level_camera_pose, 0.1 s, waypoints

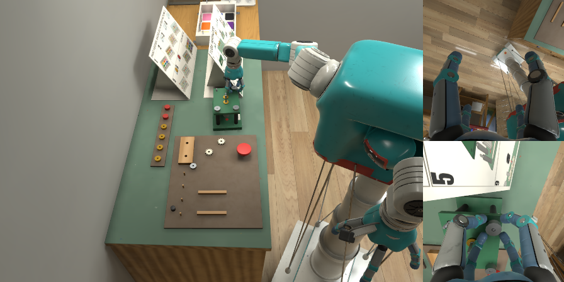R 42 1046 1170, 1 100 1, 76 0 -65, 36, tips 0 -24 123, 24 0 123, 0 25 123, -25 0 123. L 276 658 264, 0 100 0, -88 0 48, 126, tips 0 73 123, 73 0 123, 0 -73 123, -73 0 123. Base. Camera 1165, -4 77 64, 100 6 0
R511762542501600501576500435036t500500500i500500500m500500500r500500500 L569664316500600500412500548126t500500500i500500500m500500500r500500500 B500500500

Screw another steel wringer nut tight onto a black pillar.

R510761543501600501576500435025t500504500i493500500m500493500r504500500 B499500500
